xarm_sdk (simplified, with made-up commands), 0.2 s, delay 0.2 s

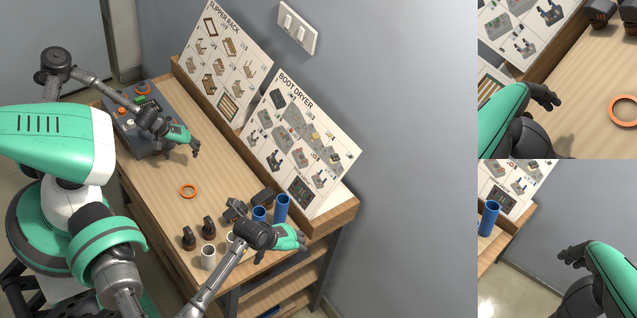R 431 -411 1105, 0 0 -100, 100 0 0, 96, tips 15 -12 123, 21 106 124, 4 106 125, -13 107 122, -28 104 102. L 466 160 873, 1 1 -100, -94 34 0, 76, tips 15 -1 124, 24 -92 125, 6 -93 125, -10 -40 66, -21 -39 60. Base. Camera -104 -943 2378, 38 51 -77, 84 -54 5
right.set_servo_cartesian([431.1, -411.4, 1105.0, -179.8, 0.1, 90.0])
right.set_gripper_position(850)
right.move_thumb(14.9, -12.0, 123.1)
right.move_index(21.1, 105.6, 124.2)
right.move_middle(4.0, 106.3, 125.3)
right.move_ring(-12.5, 106.7, 121.6)
right.move_little(-28.2, 104.4, 102.2)
left.set_servo_cartesian([466.4, 159.6, 873.2, -179.9, 0.7, -109.7])
left.set_gripper_position(674)
left.move_thumb(15.1, -1.2, 124.2)
left.move_index(24.0, -92.0, 125.3)
left.move_middle(6.3, -92.6, 125.0)
left.move_ring(-9.7, -40.0, 65.8)
left.move_little(-21.2, -39.1, 60.0)
base.move(0.0, 0.0, 0.0)

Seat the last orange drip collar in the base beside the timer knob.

right.set_servo_cartesian([431.2, -411.6, 1104.9, -179.8, 0.1, 90.0])
left.set_servo_cartesian([445.4, 80.3, 836.2, -179.8, 0.0, -118.8])
left.set_gripper_position(672)
left.move_thumb(15.1, -1.0, 124.2)
left.move_index(24.0, -91.6, 125.3)
left.move_middle(6.2, -93.1, 124.6)
left.move_ring(-9.6, -39.6, 65.7)
left.move_little(-21.0, -39.1, 60.0)
base.move(-0.1, 0.0, 0.0)
